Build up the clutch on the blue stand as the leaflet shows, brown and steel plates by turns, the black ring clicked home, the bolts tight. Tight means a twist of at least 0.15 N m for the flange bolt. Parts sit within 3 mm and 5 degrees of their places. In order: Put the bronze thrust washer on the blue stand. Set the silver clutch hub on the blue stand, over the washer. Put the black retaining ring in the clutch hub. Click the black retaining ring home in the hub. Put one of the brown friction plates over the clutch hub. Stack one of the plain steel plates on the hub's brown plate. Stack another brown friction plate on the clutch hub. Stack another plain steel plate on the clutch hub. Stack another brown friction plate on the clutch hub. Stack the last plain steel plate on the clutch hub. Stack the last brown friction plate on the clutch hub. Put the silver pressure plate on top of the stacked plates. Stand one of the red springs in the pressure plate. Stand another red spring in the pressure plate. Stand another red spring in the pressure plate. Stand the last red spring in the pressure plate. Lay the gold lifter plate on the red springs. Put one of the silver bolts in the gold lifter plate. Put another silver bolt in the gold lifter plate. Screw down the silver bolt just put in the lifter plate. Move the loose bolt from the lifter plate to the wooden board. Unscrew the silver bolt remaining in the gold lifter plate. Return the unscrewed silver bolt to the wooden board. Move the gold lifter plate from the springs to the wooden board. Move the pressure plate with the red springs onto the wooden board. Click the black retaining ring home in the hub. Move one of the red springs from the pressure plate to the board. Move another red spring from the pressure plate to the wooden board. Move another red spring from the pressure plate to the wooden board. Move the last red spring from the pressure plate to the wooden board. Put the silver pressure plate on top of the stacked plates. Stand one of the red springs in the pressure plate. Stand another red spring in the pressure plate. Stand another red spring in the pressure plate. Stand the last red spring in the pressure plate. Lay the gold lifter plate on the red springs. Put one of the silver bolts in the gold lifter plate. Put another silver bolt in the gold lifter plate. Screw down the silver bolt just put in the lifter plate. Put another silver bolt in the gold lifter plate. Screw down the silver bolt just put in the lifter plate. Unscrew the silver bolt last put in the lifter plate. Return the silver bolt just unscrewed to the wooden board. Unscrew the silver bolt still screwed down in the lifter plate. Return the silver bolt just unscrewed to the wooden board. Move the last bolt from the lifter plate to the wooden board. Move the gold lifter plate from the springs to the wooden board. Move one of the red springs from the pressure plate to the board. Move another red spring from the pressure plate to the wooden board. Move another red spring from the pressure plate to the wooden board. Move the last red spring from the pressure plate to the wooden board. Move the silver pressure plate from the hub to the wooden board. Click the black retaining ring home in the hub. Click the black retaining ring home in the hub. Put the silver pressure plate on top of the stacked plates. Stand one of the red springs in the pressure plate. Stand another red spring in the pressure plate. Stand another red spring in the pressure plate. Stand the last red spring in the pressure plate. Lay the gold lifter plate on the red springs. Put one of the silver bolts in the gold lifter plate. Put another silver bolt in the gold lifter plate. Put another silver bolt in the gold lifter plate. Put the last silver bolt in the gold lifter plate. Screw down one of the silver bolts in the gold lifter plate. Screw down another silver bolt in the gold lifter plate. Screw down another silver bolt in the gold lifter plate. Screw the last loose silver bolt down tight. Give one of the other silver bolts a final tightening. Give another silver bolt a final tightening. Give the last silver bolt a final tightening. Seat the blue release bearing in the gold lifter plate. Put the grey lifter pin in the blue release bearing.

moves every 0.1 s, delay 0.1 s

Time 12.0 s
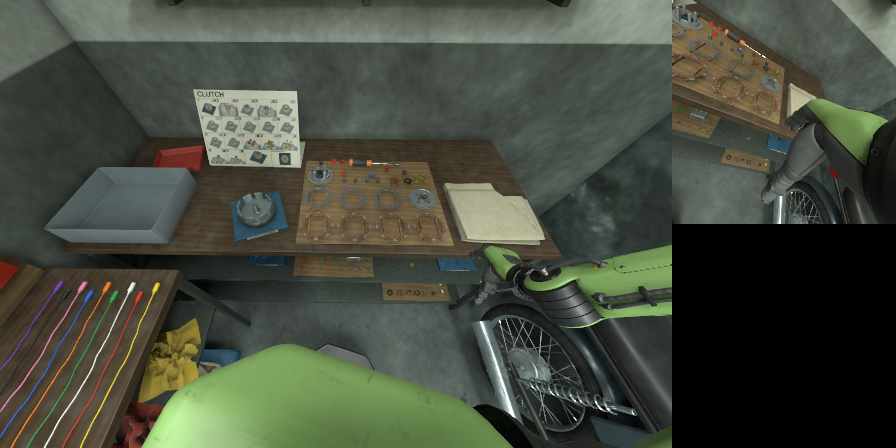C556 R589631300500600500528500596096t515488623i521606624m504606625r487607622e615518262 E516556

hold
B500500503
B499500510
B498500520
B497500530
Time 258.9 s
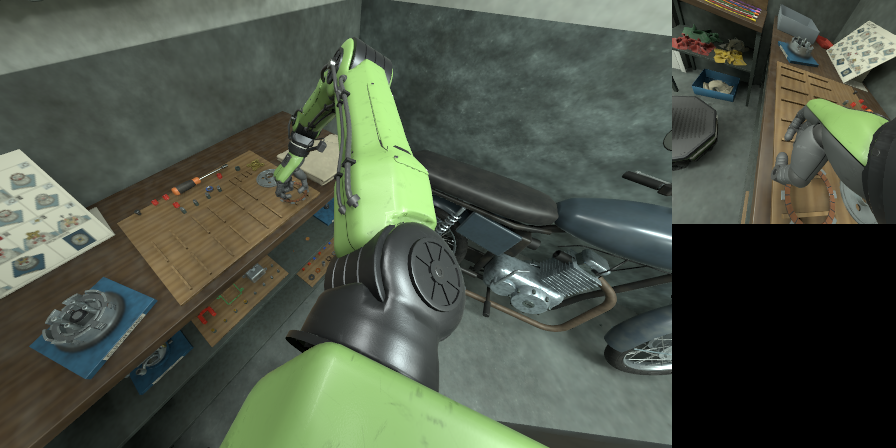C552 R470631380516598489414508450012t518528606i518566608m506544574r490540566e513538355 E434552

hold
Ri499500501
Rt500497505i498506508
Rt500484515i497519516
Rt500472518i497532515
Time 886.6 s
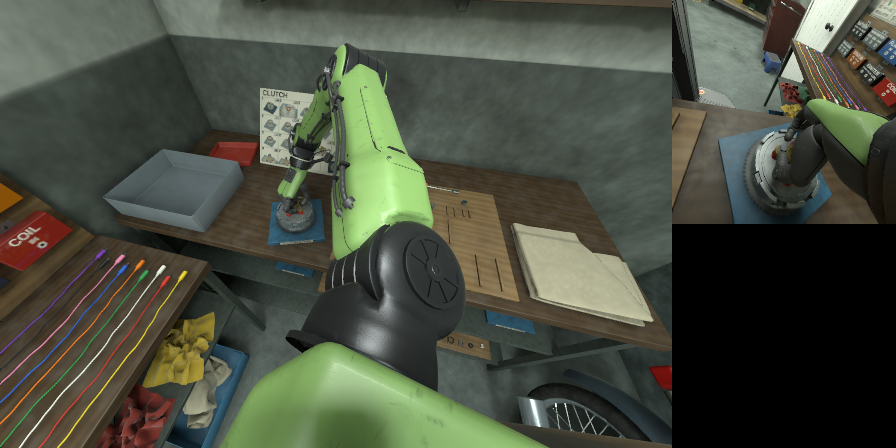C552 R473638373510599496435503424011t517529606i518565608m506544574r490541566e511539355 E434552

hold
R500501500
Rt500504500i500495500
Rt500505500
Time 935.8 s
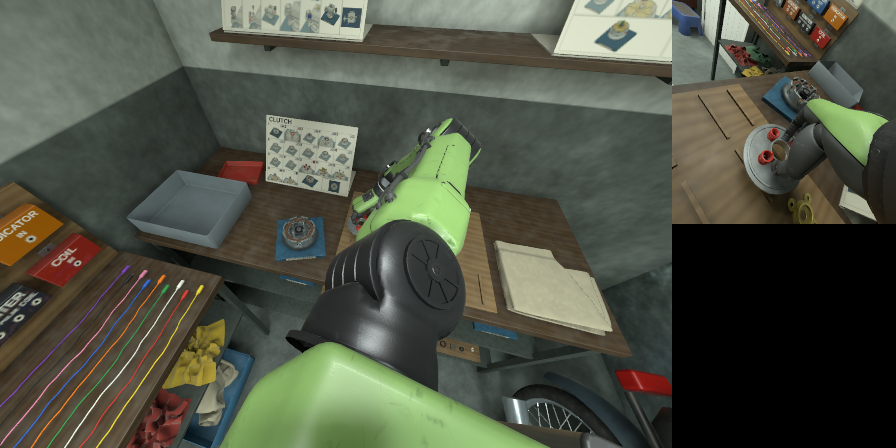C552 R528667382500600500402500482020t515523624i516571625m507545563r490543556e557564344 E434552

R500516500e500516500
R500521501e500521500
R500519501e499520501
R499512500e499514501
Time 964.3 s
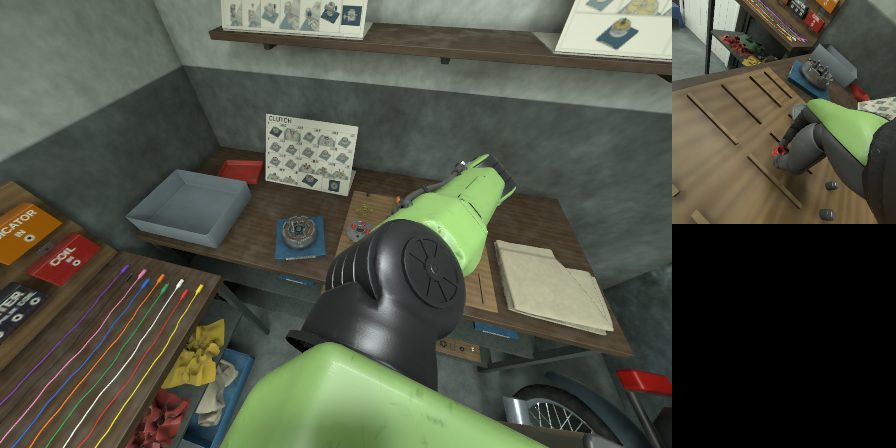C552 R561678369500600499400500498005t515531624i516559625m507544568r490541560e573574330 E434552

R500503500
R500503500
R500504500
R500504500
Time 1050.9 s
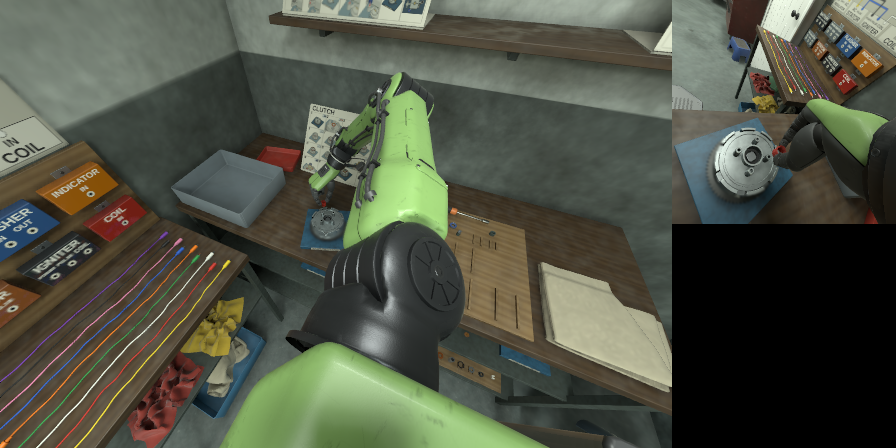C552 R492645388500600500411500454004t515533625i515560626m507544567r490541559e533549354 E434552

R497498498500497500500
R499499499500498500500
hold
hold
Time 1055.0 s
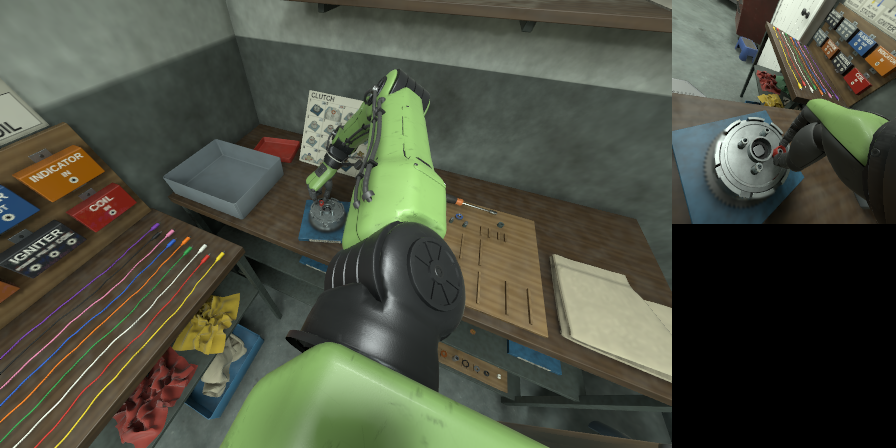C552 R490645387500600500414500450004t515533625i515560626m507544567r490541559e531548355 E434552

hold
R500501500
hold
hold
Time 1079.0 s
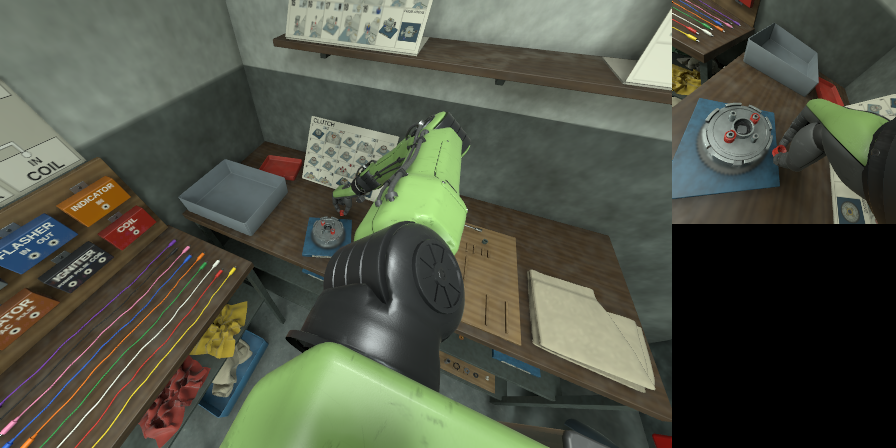C552 R507666395501600493415504553004t515534625i515561626m507544566r490542559e553563347 E434552

R453491484501509501500
R461496476502510500500
R477502473502510500500
R492506474503509500500
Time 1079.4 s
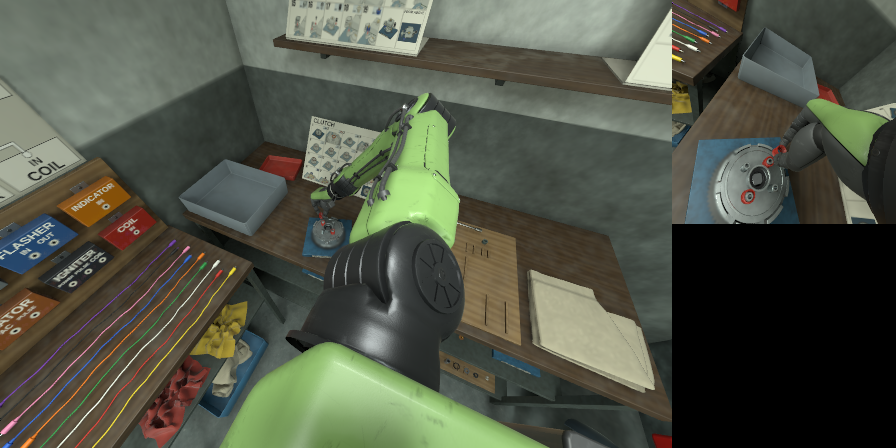C552 R488663387500600495423503564004t515534625i515561626m507544566r490542559e545556351 E434552

R502507479503508500500
R506507484503506500500
R506505490502504500500
R504504494501502500500
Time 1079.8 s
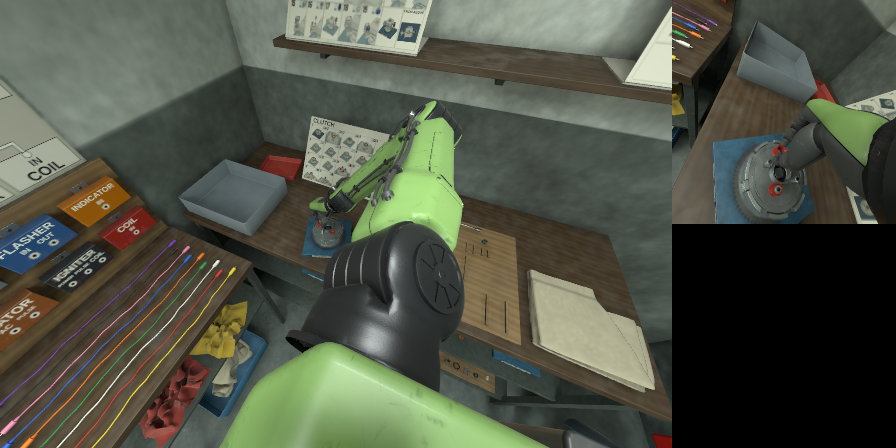C552 R489666379500600499430500572004t515534625i515561626m507544566r490542559e548559349 E434552

R502502497500501500500
hold
hold
hold
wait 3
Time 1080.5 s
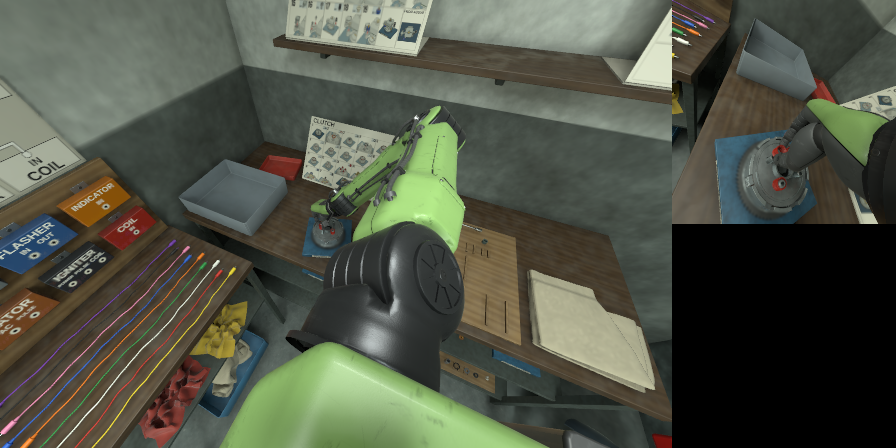C552 R490667378500600500432500573004t515534625i515561626m507544566r490542559e550561348 E434552

R501501499500498500500
R502502498500496500500
R502502498500496500500
R501502499500497500500
hold
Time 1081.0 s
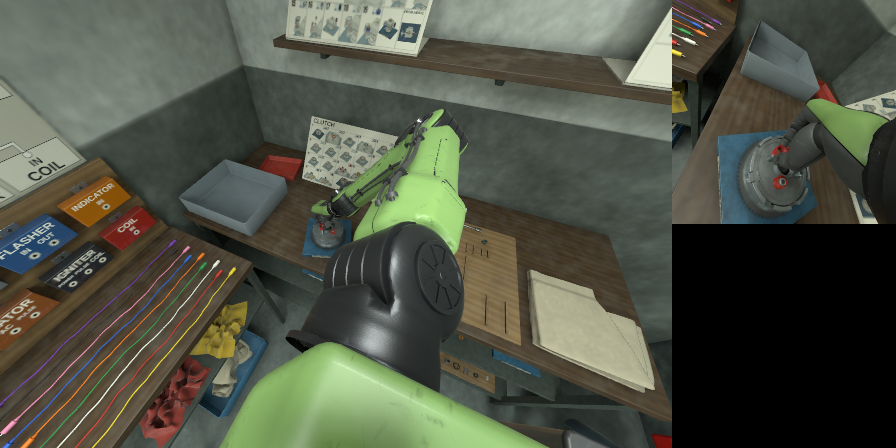C552 R490668377500600500428500570004t515534625i515561626m507544566r490542559e552562347 E434552

hold
hold
R500500499
hold
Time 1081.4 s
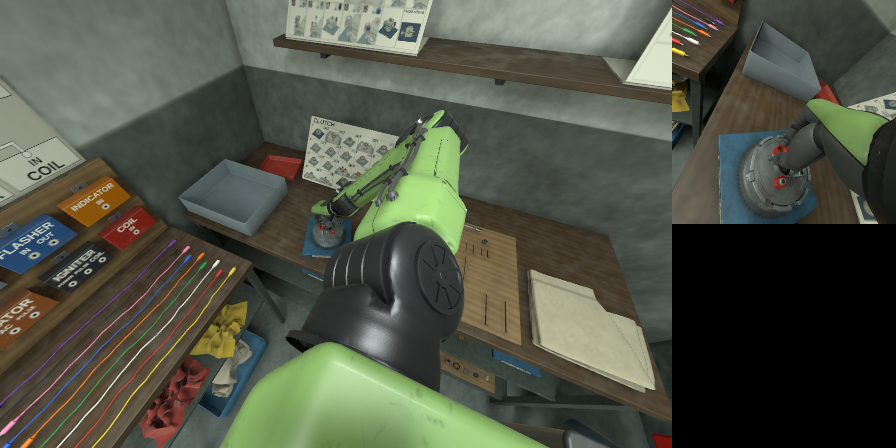C552 R490668377500600500428500569004t515534625i515561626m507544566r490542559e552562347 E434552

R500501499
R500502500
R500503500
R500504500
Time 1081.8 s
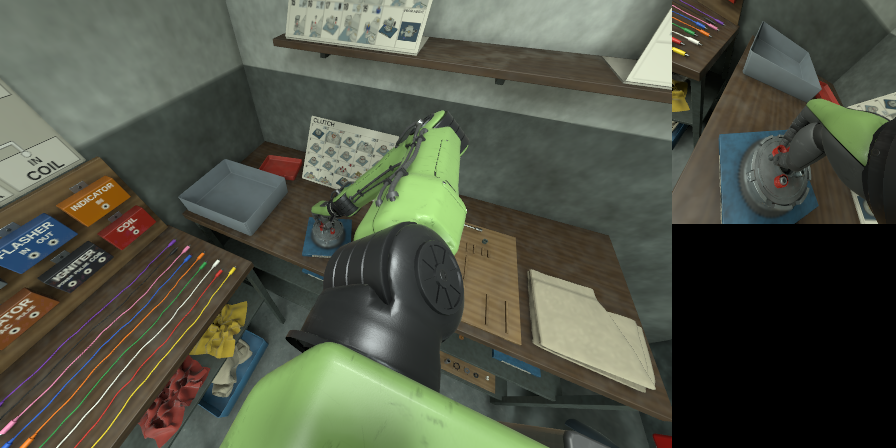C552 R490668377500600500428500569004t515534625i515561626m507544566r490542559e552562347 E434552

R500504500
R500504500
R500504500
R500505500
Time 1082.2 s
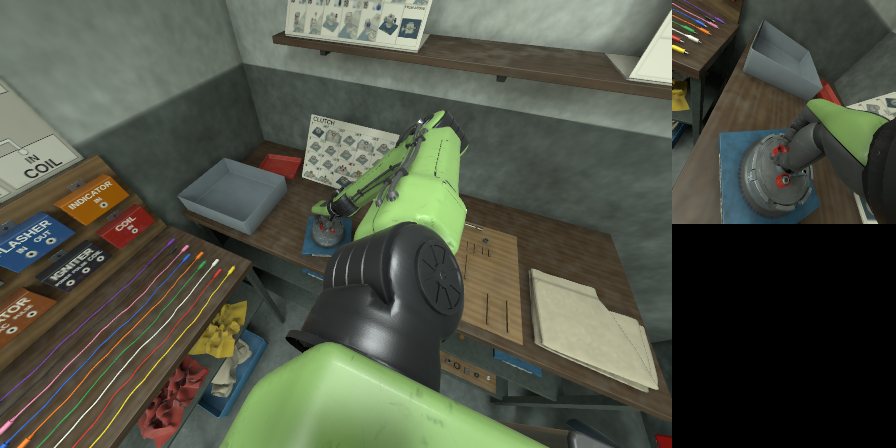C552 R490668377500600500428500569004t515534625i515561626m507544566r490542559e552562347 E434552

R500505500
R500504499
R500503499
R499503500
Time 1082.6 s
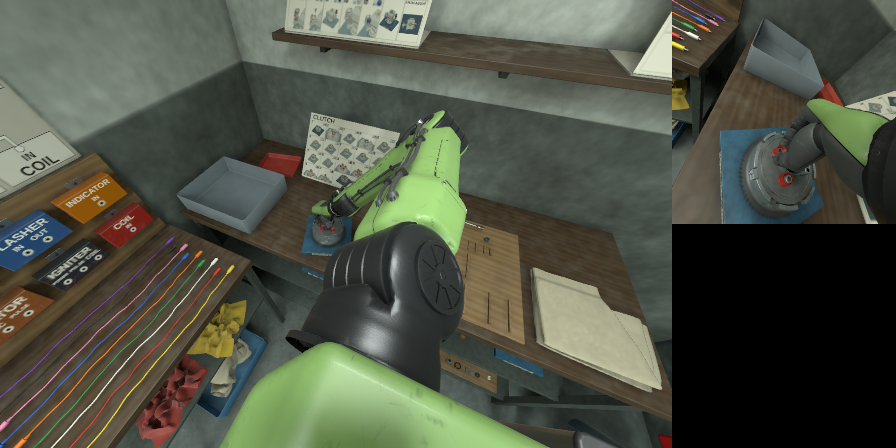C552 R490668377500600500428500569004t515534625i515561626m507544566r490542559e552562347 E434552

R499503500
R500502500
R500501500
hold
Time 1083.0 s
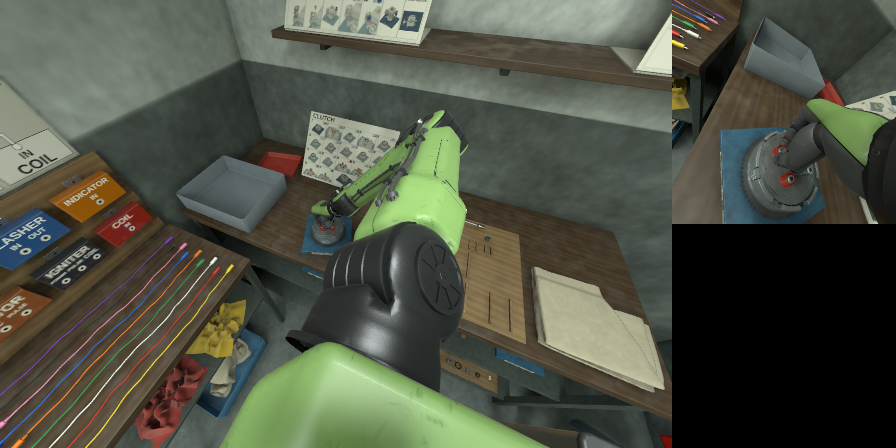C552 R490668377500600500428500569004t515534625i515561626m507544566r490542559e552562347 E434552

R500500499
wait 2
R500500500
Rt502506498i501494498
Rt500502499i500498499
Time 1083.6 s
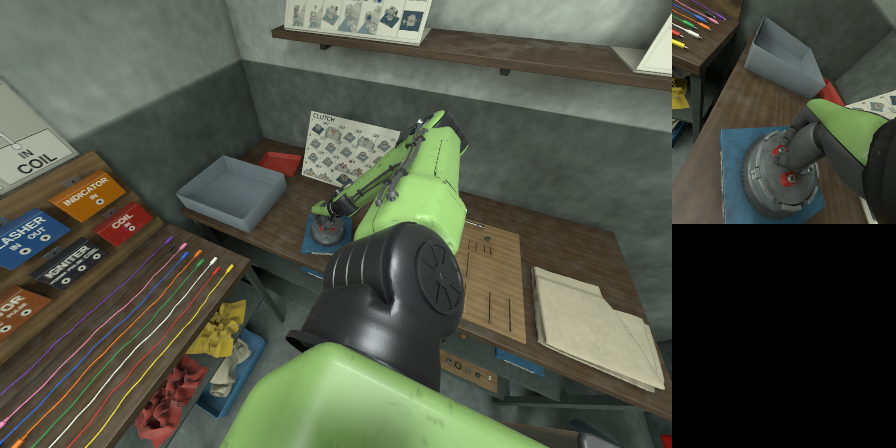C552 R490668377500600500428500569004t515534625i515561626m507544566r490542559e552562347 E434552

Rt500499500i500501500
Rt500498500i500502500
Rt500497500i500503500
Rt500496500i499504500
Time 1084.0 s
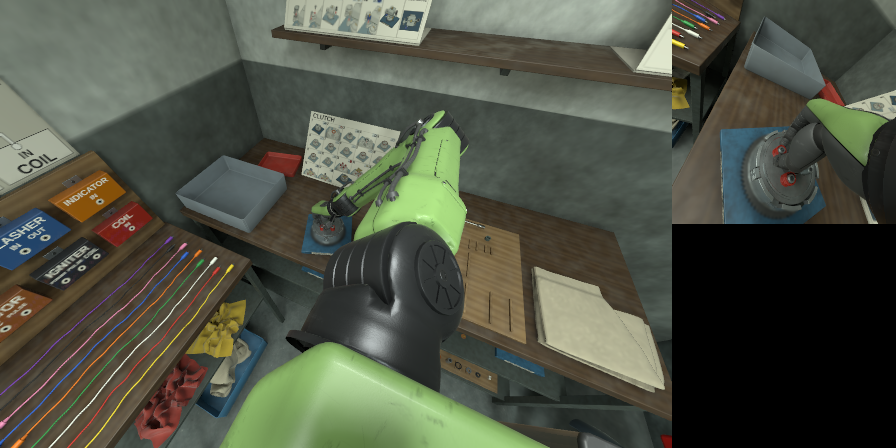C552 R490668377500600500428500569007t515531625i515563626m507544566r490542559e552562347 E434552

Rt500495500i499504500m500500502r500499503
Rr500499505
Rt500499500r500499505
Rt500500499m499500502r500499504
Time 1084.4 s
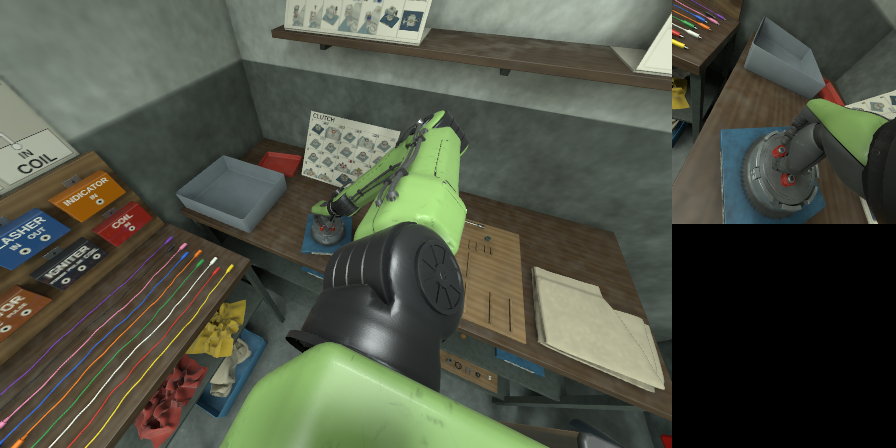C552 R490668377500600500428500569014t515527625i515567626m507544568r490541563e552562347 E434552

hold
Ri500499500m500500502
Rm500500502
Rm500500502
Rm500500502
Rm500500502
R500495500m500500502e501496500
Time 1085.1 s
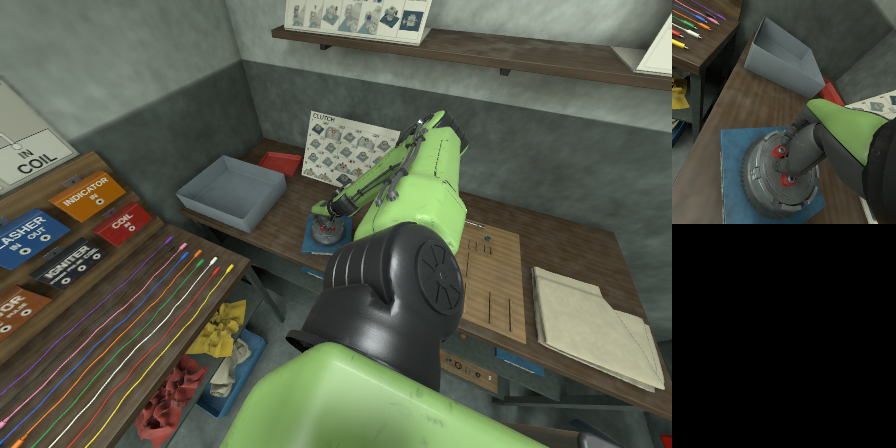C552 R490668377500600500428500569013t515527624i515567626m506544572r490540566e552562347 E434552

R500487500m500500502e501488500
R500480499e500481500
R500478499e500479500
R500481499e501482499
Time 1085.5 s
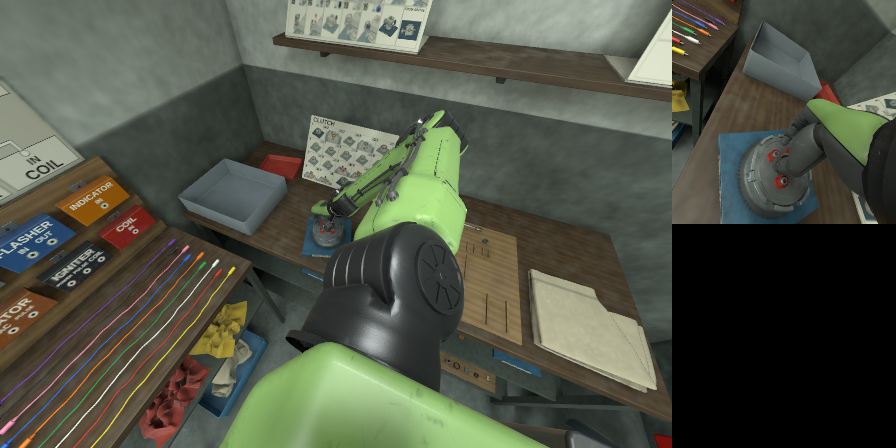C552 R490668377500600500428500569013t515527624i515566626m507544574r490540566e552564347 E434552

R501489500e501490499
hold
hold
R499500500
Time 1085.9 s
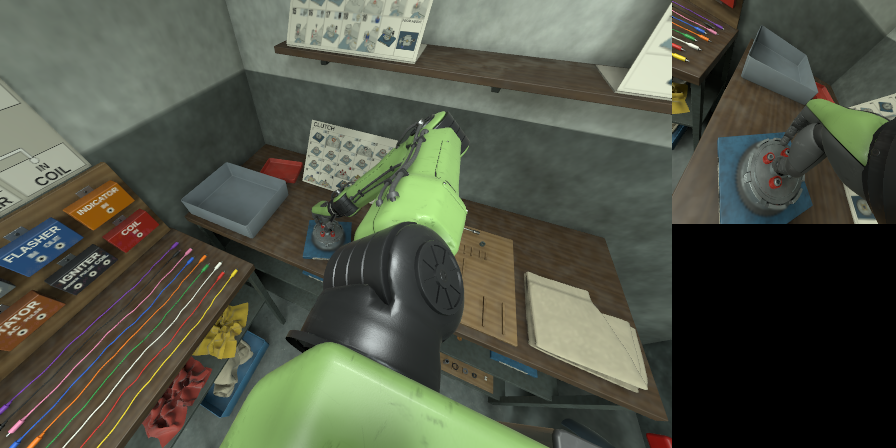C552 R491668377500600500428500569013t515527624i515566626m507544574r490540566e552563347 E434552

hold
Ri500500499
R503501504500498500500t500499500i500501499
R507502512499496500500i500501500
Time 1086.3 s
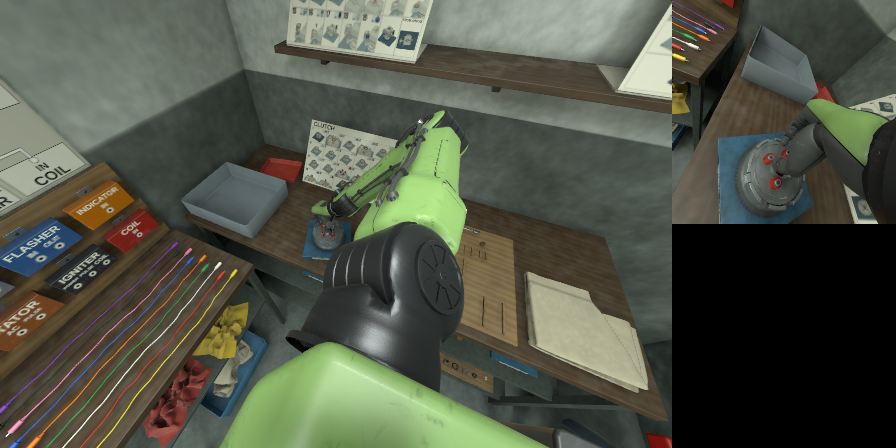C552 R491668377500600500427500569013t515527624i515566625m507544574r490540566e552562347 E434552

R513502519498495500500
R519501525497493500500
R527501526497492500500
R534502523497491500500
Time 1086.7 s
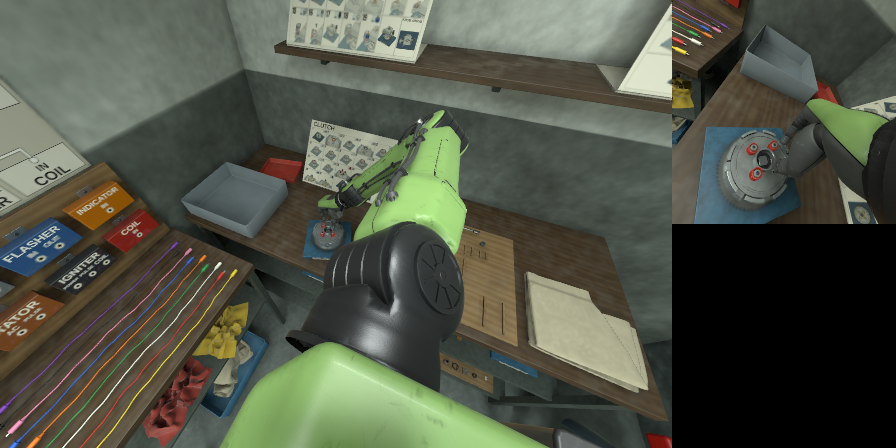C552 R497669386500600496421502562014t515526624i515567626m507544574r490540566e552562347 E434552

R542505515497491500500
R547508507498493501500
R549511499499494501500
R548513494500494501500
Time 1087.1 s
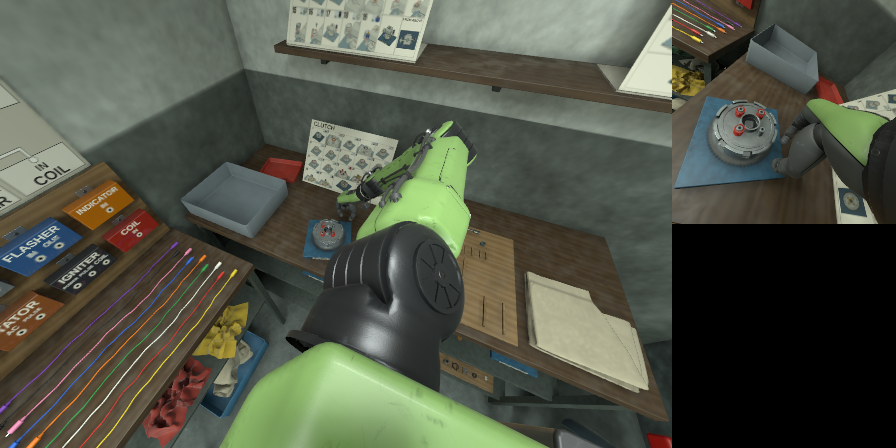C552 R516672392499600492415504552014t515526624i515567626m507544574r490540566e556566344 E434552

R548513490500495500500
R548511488500496500500
R548510486500496501500
R547508484500496501500
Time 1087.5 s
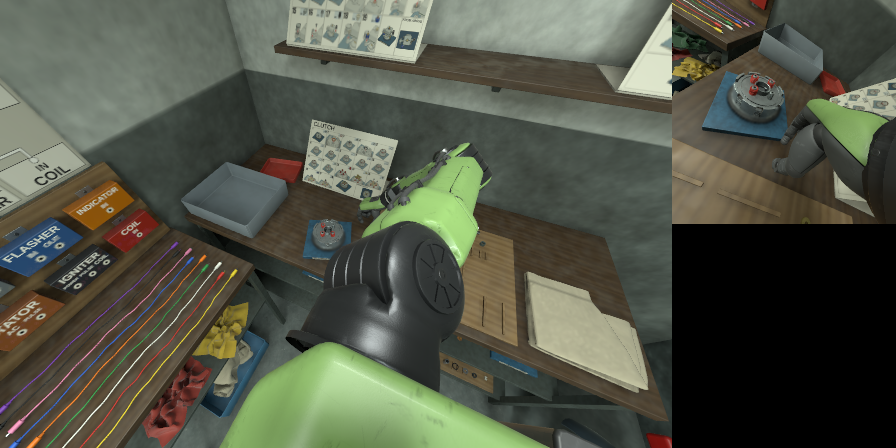C552 R537677387499600492411503545014t515526624i515567626m507544574r490540566e564573338 E434552

R547507482499496500500
R546506480499496500500
R545505479500497500500
R545503477500497500500
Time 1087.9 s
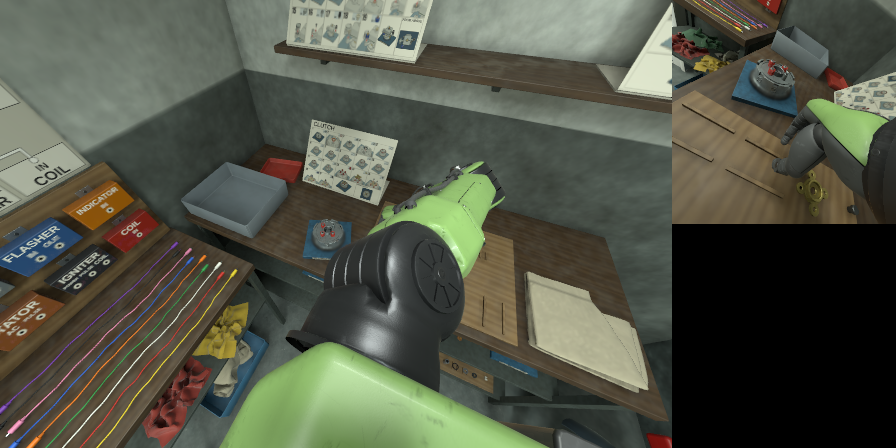C552 R557680379498600492408502540014t515526624i515567626m507544574r490540566e571578331 E434552

R544503474501498500500
R542504472501499500500
R538506472502499500500
R531509473502499500500
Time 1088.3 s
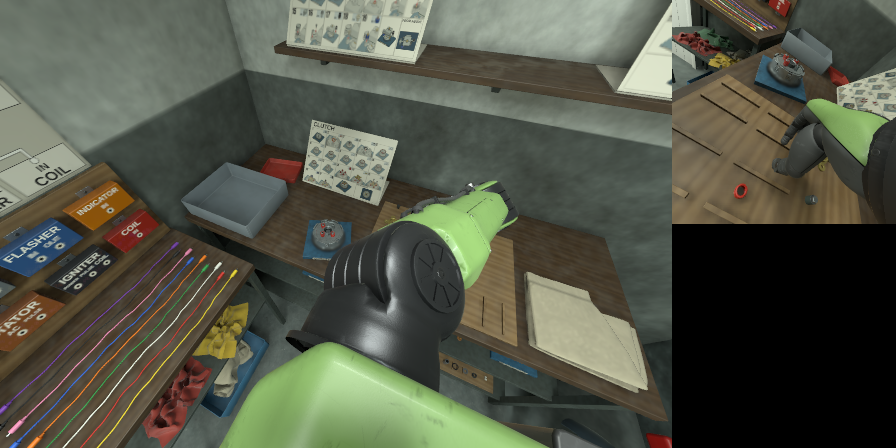C552 R576682368498600493407501537014t515526624i515567626m507544574r490540566e576583323 E434552

R522510478502500500500
R514510484502500499500
R508509490502500499500
R505507494
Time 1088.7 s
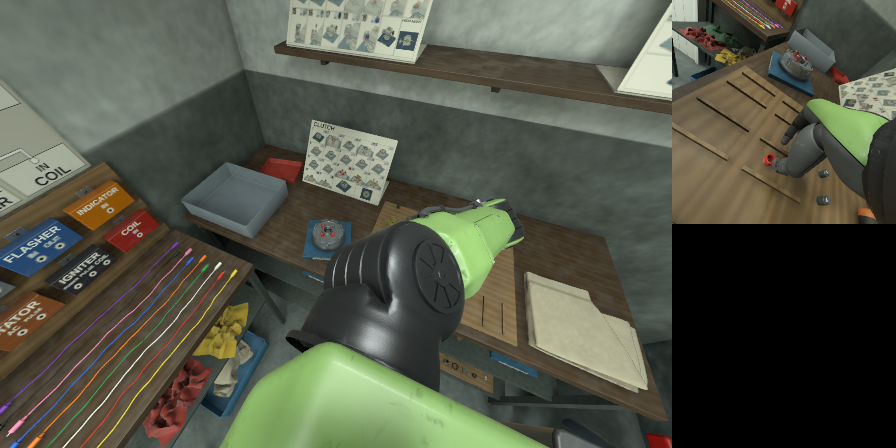C552 R585686360499600497407500537014t515526624i515567626m507544574r490540566e579588316 E434552

R502504497501501500500
hold
hold
hold
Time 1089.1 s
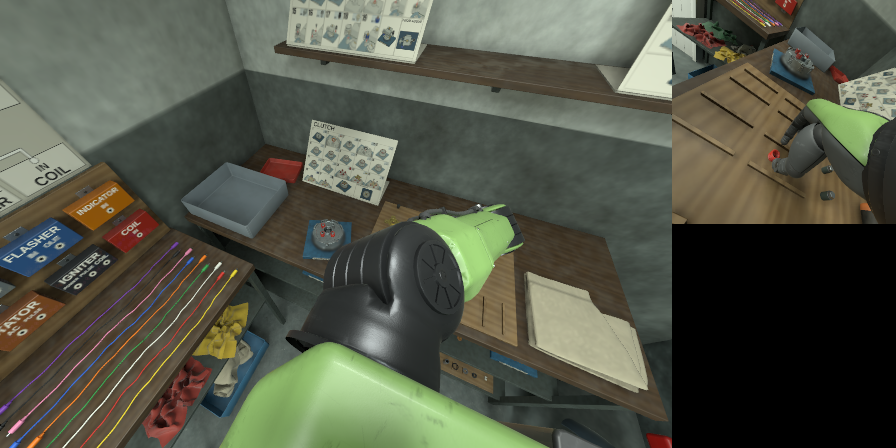C552 R586688359499600499408499538014t515526624i515567626m507544574r490540566e579590314 E434552

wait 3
R500504499500502499500
R501509499501504499500
R500510499501505500500
R500508500501505500500
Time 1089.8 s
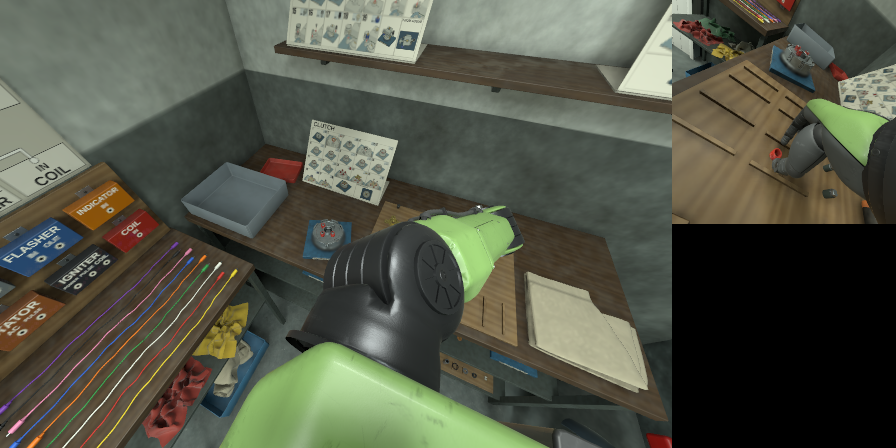C552 R586690358499600499409500541014t515526624i515567626m507544574r490540566e579591313 E434552

R500506500
R500504500500502499500
hold
hold
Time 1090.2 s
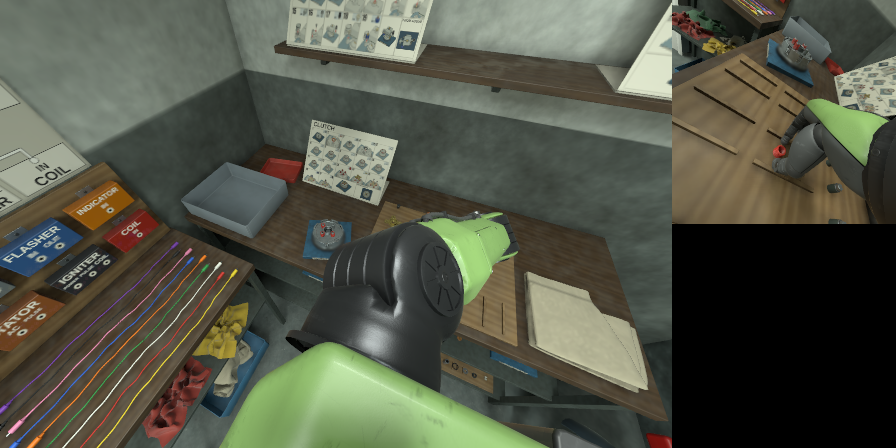C552 R586693358500600500411500546014t515526624i515567626m507544574r490540566e578593312 E434552

R500500500
Rt500504500i500494500
hold
Rt500504501i501494500
Rt500504500i501493499
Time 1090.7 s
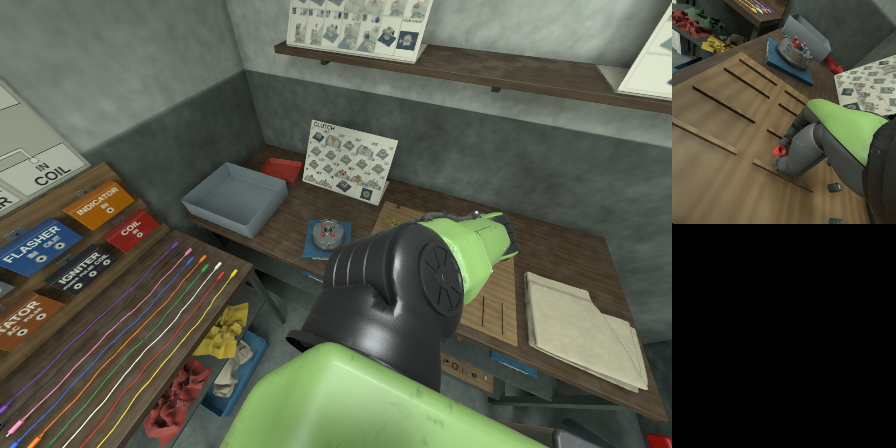C552 R586693358500600500411500546009t515529624i515562626m507544574r490540566e578593312 E434552

Rt500504500i501494500
Rt500502499i500498499
Rt501506498i501495498m500500499r500500499
Rt501507498m500500497r500500497
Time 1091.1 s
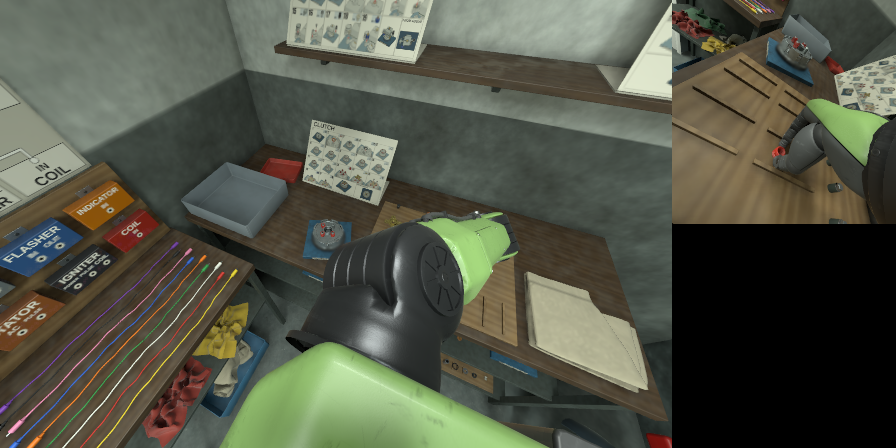C552 R586693358500600500411500546006t515530625i516559626m506544574r490540566e578593312 E434552

hold
Ri501495499m500500497r500500497
Rm500500497r500500497
Rm500500497
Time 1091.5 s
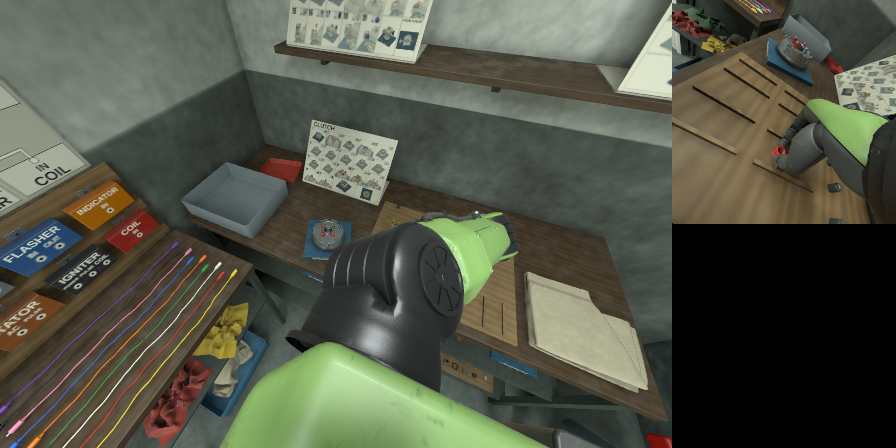C552 R586693358500600500411500546005t515532624i516560626m507544571r490540562e578593312 E434552

hold
R500497500500499501500i500494498m500500497r500501498
R500492500499497501500
R497487505497497501500
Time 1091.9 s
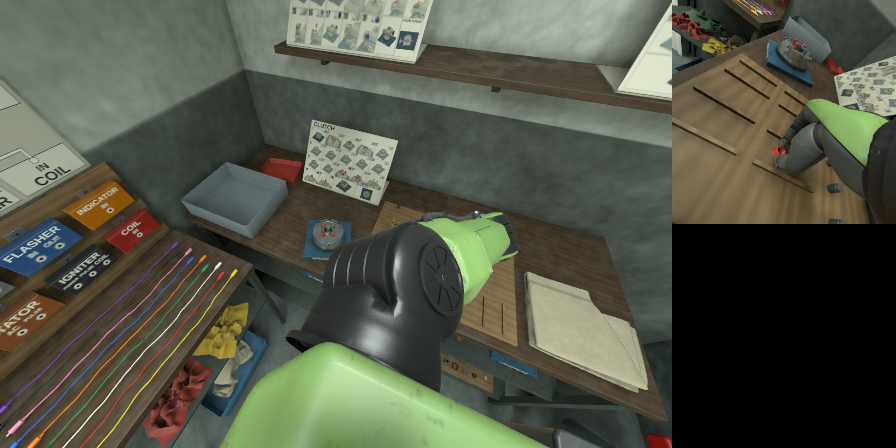C552 R586692358499600500411500545005t515531624i516559626m507544567r490541559e578593312 E434552

R490483511495498502500
R480484520495499502500
R469488528496500501500
R460492531497502500500
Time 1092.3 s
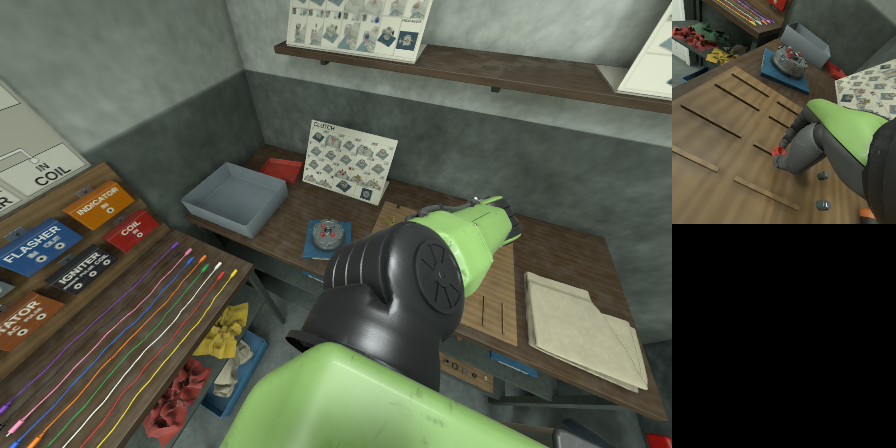C552 R580685365498600494410500543005t515531624i516559625m507544566r490541559e578587317 E434552

R456495530
R454496528500503499500
R453496526501504499500
R452495523501505499500
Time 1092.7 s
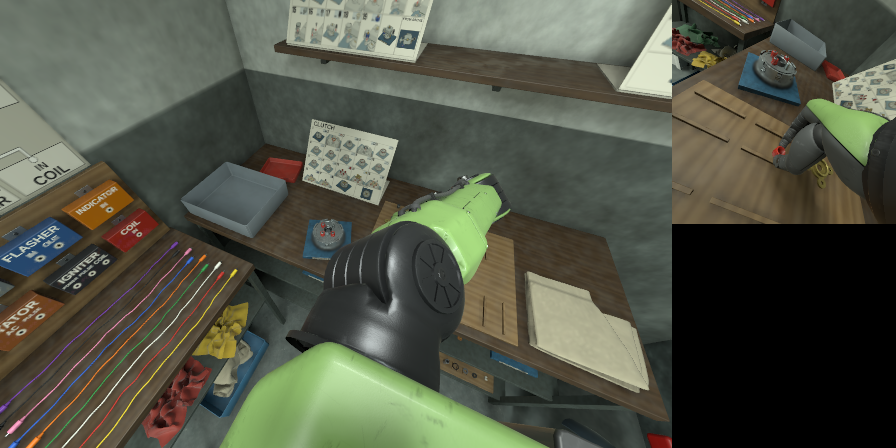C552 R561683377498600491411502546005t515532624i516559625m507544566r490541559e573581326 E434552

R451494521501505499500
R450492519501505499500
R449491517501505499500
R449488515501505499500
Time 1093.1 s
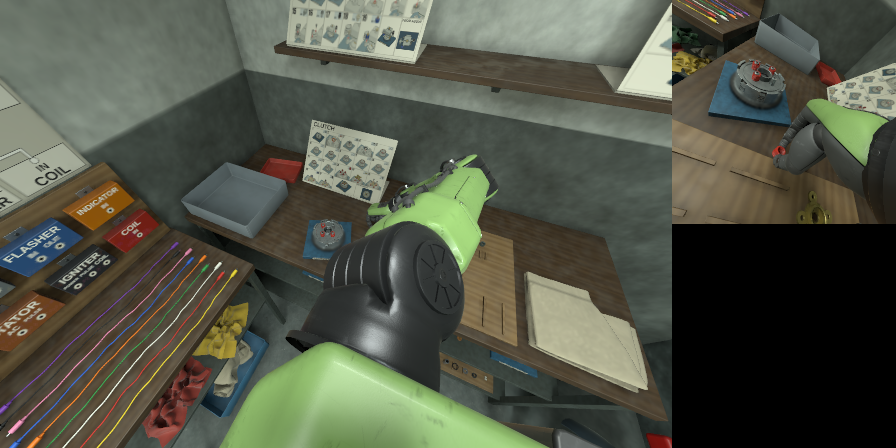C552 R539680386499600492415503552005t515532624i516559625m507544566r490541559e568576334 E434552

R449486513501505499500
R450485510501506499500
R449484507502507499500
R452486501502508500500
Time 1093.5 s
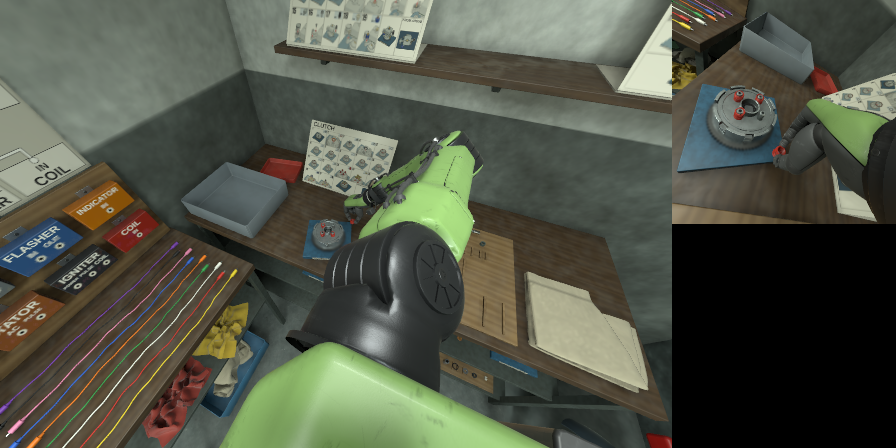C552 R517674391501600494420504560004t515532624i516559625m507544566r490541559e560569342 E434552

R459490494503509501500
R471495491504509501500
R484499491504507501500
R494502492503505501500
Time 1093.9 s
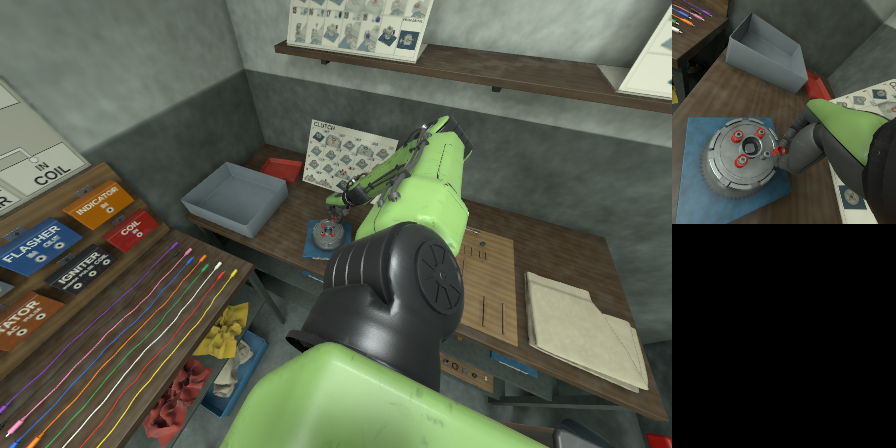C552 R502670389500600499428501570004t515532624i516559625m507544566r490541559e554564346 E434552

R498503495502503501500
R499502497
hold
hold
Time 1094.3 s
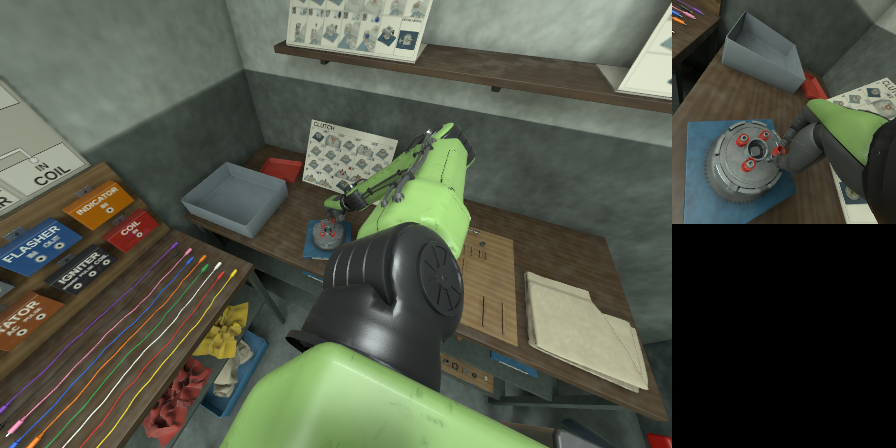C552 R501672387499600501431499572004t515532624i516558625m507544566r490541559e556567344 E434552

hold
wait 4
R500499499500501500500
R501499498499502499500
hold
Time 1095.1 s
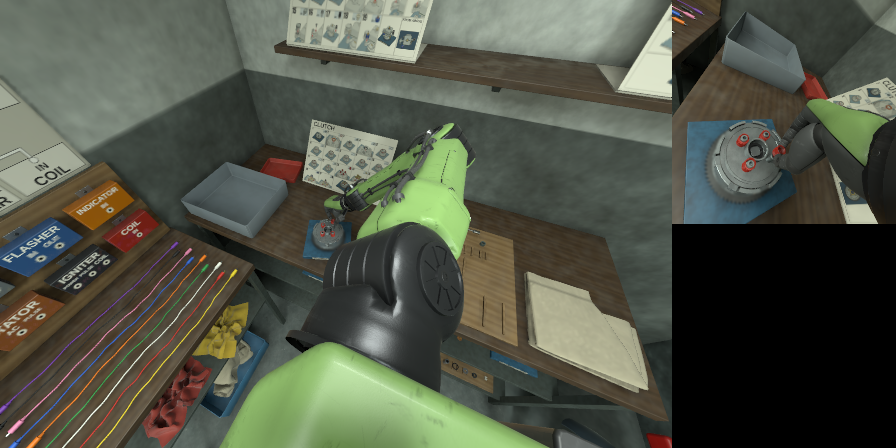C552 R501672387499600501431499573003t515533624i516558625m507544566r490541559e556567344 E434552

hold
hold
hold
R500501500
hold
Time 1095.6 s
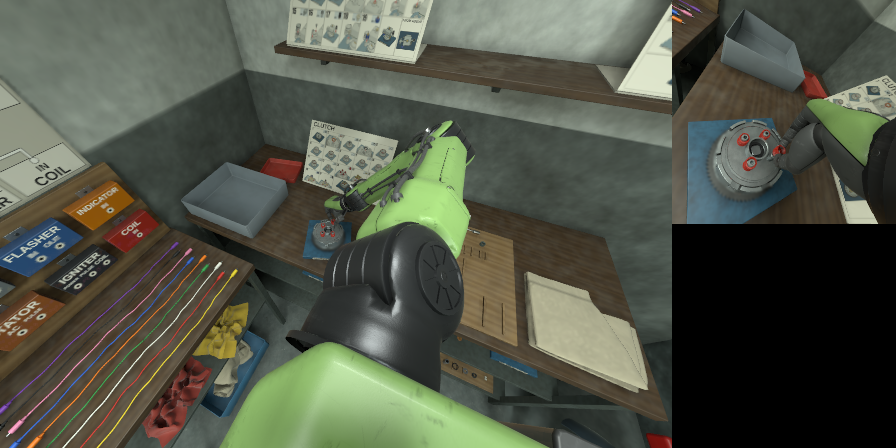C552 R501672387500600500432500573003t515533624i516558625m507544566r490541559e556566345 E434552

R500502500
R500503500
R500503500
R500503500e499503501
